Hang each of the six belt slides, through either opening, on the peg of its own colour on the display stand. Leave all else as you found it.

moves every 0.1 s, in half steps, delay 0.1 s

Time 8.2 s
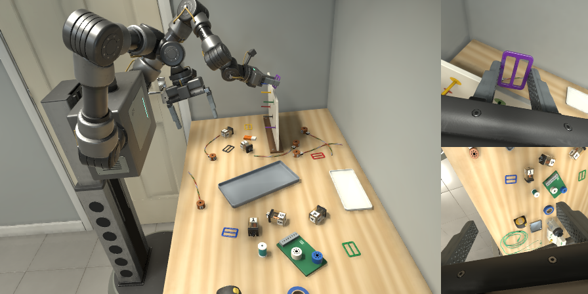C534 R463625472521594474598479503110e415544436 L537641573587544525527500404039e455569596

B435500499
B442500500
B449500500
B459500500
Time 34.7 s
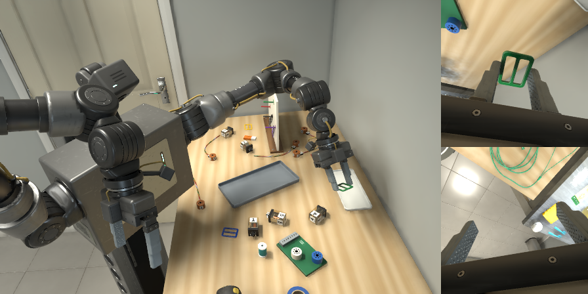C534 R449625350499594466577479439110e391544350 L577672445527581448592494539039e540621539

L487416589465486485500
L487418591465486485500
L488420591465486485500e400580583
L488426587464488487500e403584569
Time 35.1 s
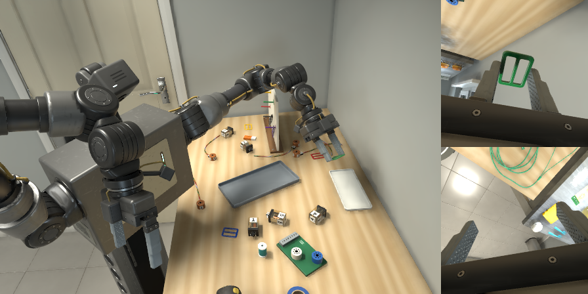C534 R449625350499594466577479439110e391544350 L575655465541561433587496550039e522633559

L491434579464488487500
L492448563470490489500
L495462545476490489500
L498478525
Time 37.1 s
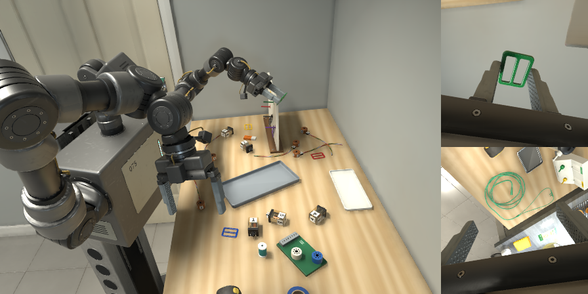C534 R480625382514594469596479479110e427544355 L536645550578544455550500587039e440648601

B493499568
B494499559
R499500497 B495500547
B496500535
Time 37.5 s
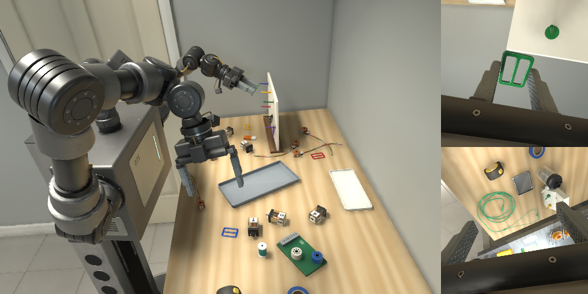C534 R488625396519594472598479495110e440544362 L516645571584544468536500593039e411648606

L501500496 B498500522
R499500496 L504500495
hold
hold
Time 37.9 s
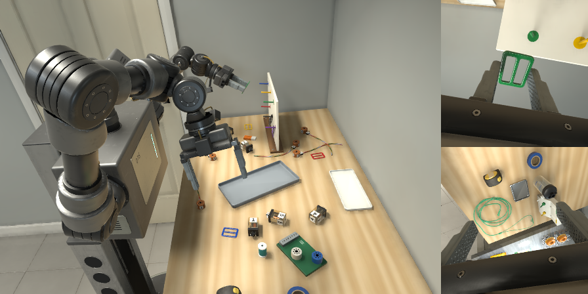C534 R489625398520594473598479497110e443544363 L513645573585544470533500594039e405648606

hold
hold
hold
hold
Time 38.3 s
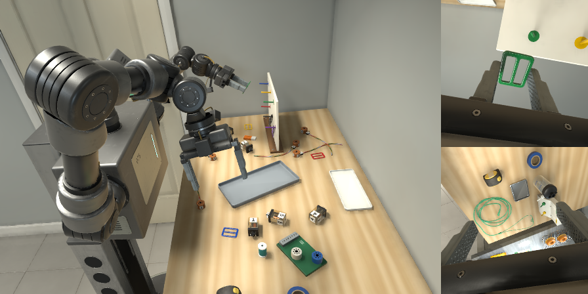C534 R489625398520594473598479497110e443544363 L513645573585544470533500594039e405648606

hold
L510526497
L518554496
L534584495
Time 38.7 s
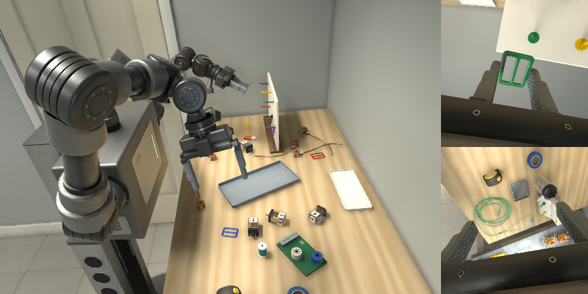C534 R489625397520594473598479497110e443544363 L515649573585544470533500594039e404648606

L546592495500502500500e504510499
L553580495e520504503
L552558497
L534528500
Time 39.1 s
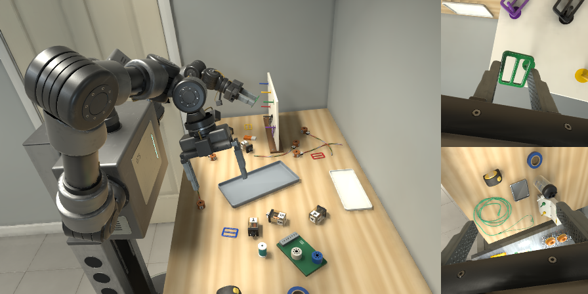C534 R489625398520594473598479497110e443544363 L525665572584544469534500594039e407649606

L515512499
hold
hold
hold
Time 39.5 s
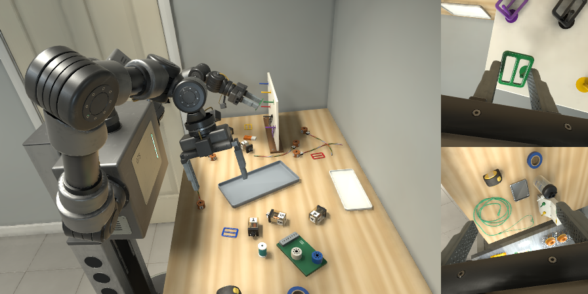C534 R489625397520594473598479497110e443544363 L526665572584544470534500594039e408648607

L511498500499500497500
L519500500498500495500
L528502499
L530504500
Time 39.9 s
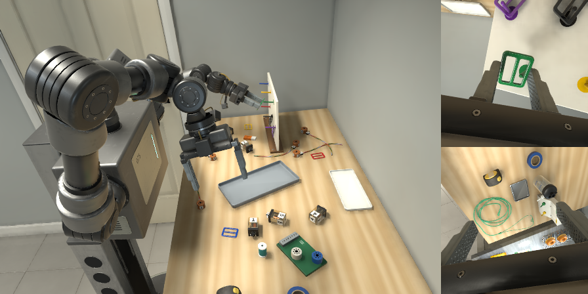C534 R489625397520594473598479497110e443544363 L529665572585542469534500594039e410647607

L532508501
L529512502
L520514503
L512512502501500498527
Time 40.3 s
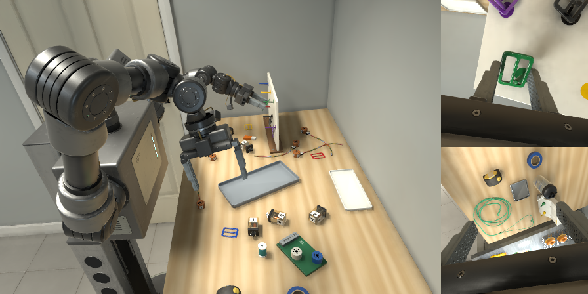C534 R489625397520594473598479497110e443544363 L534668572585542469534500594039e414644608

L504508501
hold
hold
hold
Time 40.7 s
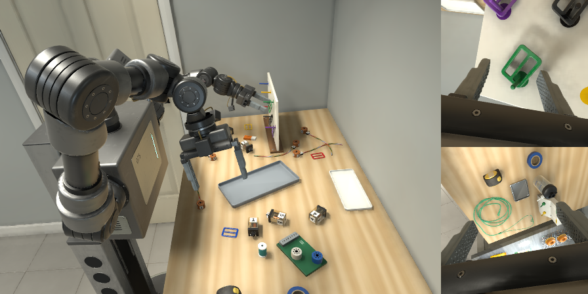C534 R489625398520594473598479497110e443544363 L535668572586541469534499594066e414644608

hold
hold
L484494490502504501500
L466486475507510498500e480518495
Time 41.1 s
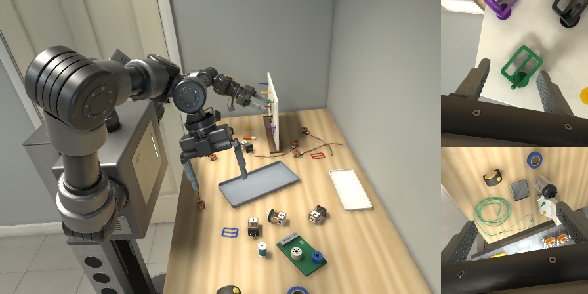C534 R489625398520594473598479497110e443544363 L534668572585542469535499594066e414644608

L451474446517528495500e482514496
L447464422529548491500e492504499
L447460400536560489500e514486503
L443448369541570487500e530474506
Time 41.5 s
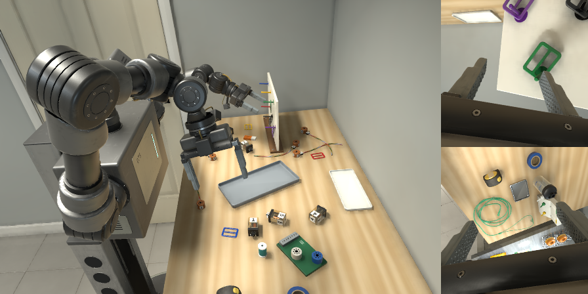C534 R490625400519594472598479498110e443544363 L527666566579545458553486584082e411646607

L494488487501498498500 B500500500
L499488485494490498487e494506498
R487512436
L499480444507510498500
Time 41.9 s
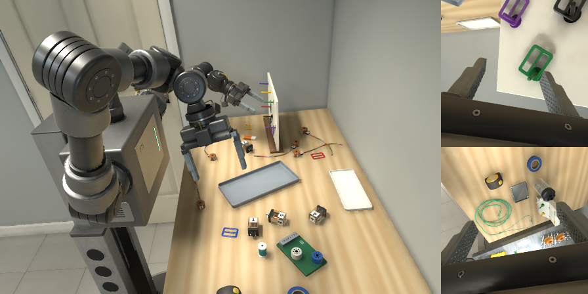C534 R488624401520594472598478498110e442545355 L524665566579545459553484584082e413644608

hold
R507498509 L502502505
L493512538
L475522559
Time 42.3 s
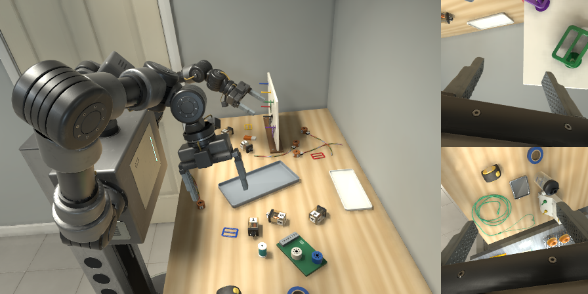C534 R489626392520595474598479497110e443544362 L524662559578547459554482582082e411646607

L453512543
R499498502 L435492504
L430476471e447534483
R496508463 L439478457e455532484
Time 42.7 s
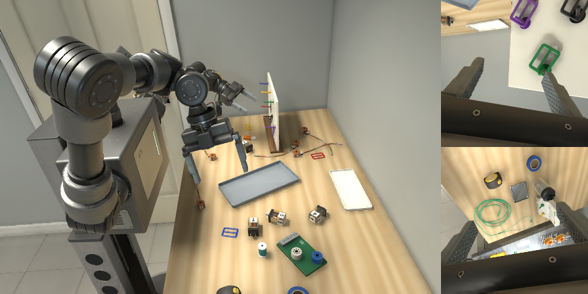C534 R489624401520594472598479498110e443544362 L514664567578545458554484583082e402651605

R498506476 L460484469
hold
hold
hold
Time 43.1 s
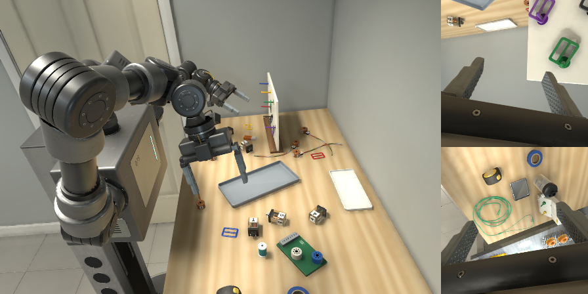C534 R489625397520594473598479497110e443544363 L509662563578546458554483582082e398653604

R499500502 L497500501
hold
L498494487
L505500493503504499500
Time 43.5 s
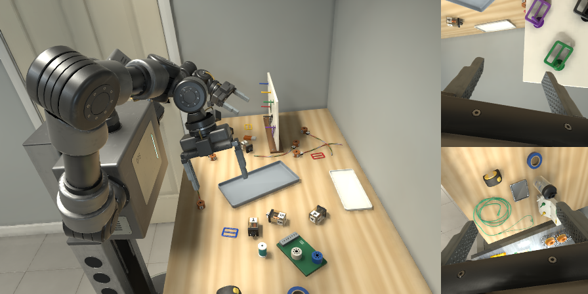C534 R489625397520594473598479497110e443544363 L508661562578546458554483582082e398654604

R501498509 L516506485510516497500
L526506458518530496500
L532506422530548494500
L533508395535560491484
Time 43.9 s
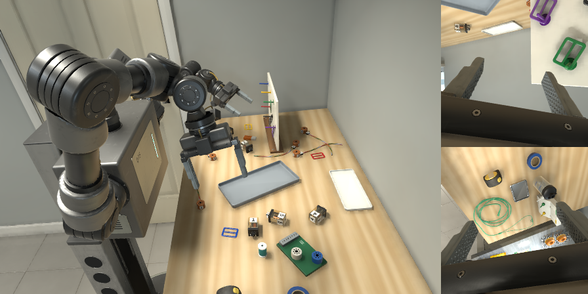C534 R489625398520594473598479497110e443544363 L512663556572549450567474570082e406648606

L528516380540566489500
L519522375540566489500
L512524372540566489500
L505524368540568489500
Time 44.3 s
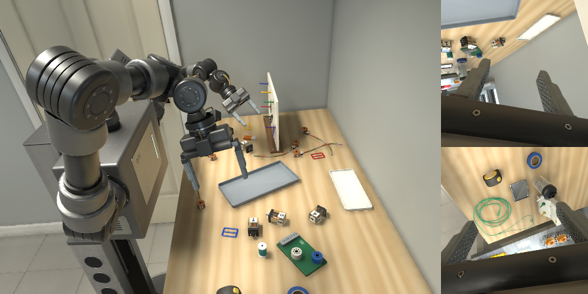C534 R489625398520594473598479497110e443544363 L516667530548561437586454521066e428632609

L500526368539566491500e649410469
L495526371539566491500e654408451
L492528374540566489500e656406433
L489530377540566489500e657412412
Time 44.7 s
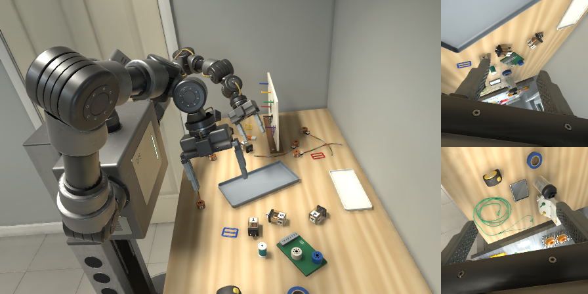C534 R489625398520594473598479497110e443544363 L515672506525575438581449471066e456615600

L486534378540566489500e656420390
L484534379540566489500e649424369
L482536379539566491500e639430348
L479536380540566489500
